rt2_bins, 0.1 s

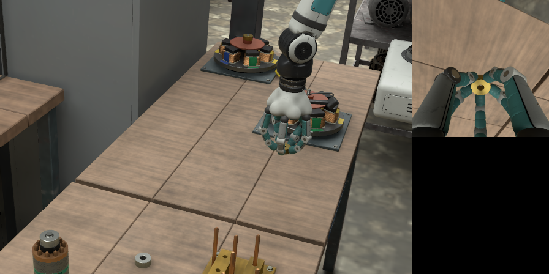R 351 196 960, 0 1 -100, 57 82 1, 27, tips 0 -21 146, 21 -7 145, 13 18 146, -13 17 146, -20 -7 146. Base. Camera 129 1565 1707, 26 -84 -47, -94 -32 6

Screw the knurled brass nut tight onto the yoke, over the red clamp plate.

0 133 111 134 127 128 132 236 128 128 128 128 128 128 128 128 128 128 128 128 128 128 128 128 128 128
